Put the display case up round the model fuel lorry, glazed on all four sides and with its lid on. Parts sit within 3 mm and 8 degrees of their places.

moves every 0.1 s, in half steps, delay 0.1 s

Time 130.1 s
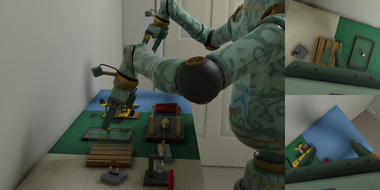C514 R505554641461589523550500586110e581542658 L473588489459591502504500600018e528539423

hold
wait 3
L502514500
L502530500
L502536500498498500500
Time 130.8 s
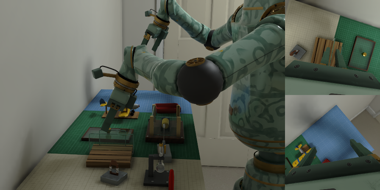C514 R505554641461589523550500586110e581542658 L473591489459591502504500600018e529541423

L502534500
L502530500500500500500
L502528500
L502516500
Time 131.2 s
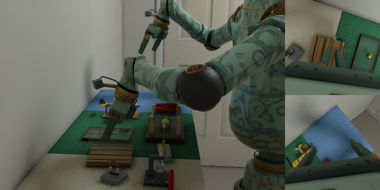C514 R505554641461589523550500586110e581542658 L474597489459591501503501600018e529544424

hold
hold
L502500500500500500482
hold
hold
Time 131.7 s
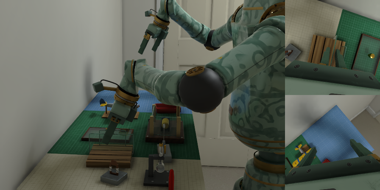C514 R505554641461589523550500586110e581542658 L474599489459591501503501600002e530545424

hold
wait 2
L500478500
L500452500
L500424500
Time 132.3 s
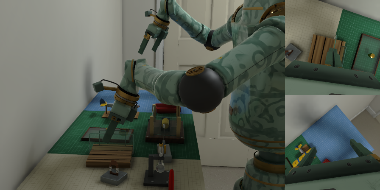C514 R505554641461589523550500586110e581542658 L474597489459591501503501600002e529544424

L502410502500502500500
L512408512500510500500
L525418523500520498500
L537446533500530498500
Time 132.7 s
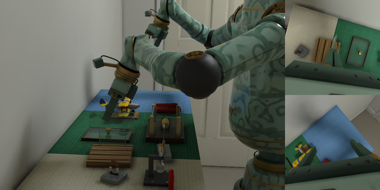C514 R505554641461589523550500586110e581542658 L475580490459591502506500600002e527536423

L543470539500536500500
L545488543500538500500
L545494541500538500500
L547498543502538500500
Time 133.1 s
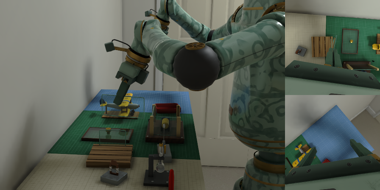C514 R505554641461589523550500586110e581542658 L484572499461591513534501594002e526533423

L547500541502536498500
L545500539500536498500
L547500541500538500500
L547500541500538500500
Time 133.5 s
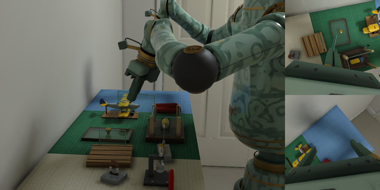C514 R505554641461589523550500586110e581542658 L493572506466591522555500583002e526534424

L547500541500536500500
L547498539502536498500
L547500539502538498500
L547500539500538500500
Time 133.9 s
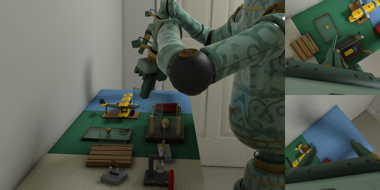C514 R505554641461589523550500586110e581542658 L503572515473591531576500565002e524536427

L549498542500536500500
L549498540500536500500e491516528
L549500540500538500500
L549500540500538500500
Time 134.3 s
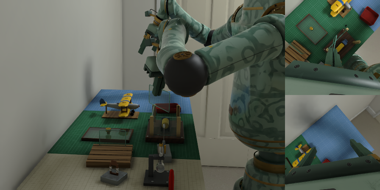C514 R505554641461589523550500586110e581542658 L514572525484591538592500539002e522540434

L549500540500536498500
L547498537502536498500
L547498537502538500500
L547500535500536500500
